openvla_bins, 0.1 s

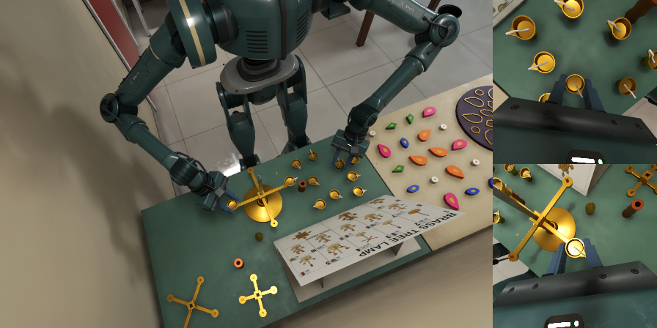R -45 129 845, 58 52 62, -34 85 -39, 32. L 339 -1 963, -11 71 70, -86 -42 30, 32. Base. Camera 913, -9 -44 -89

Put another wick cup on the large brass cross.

128 128 128 128 128 128 1 125 126 125 128 128 128 0 128 128 128
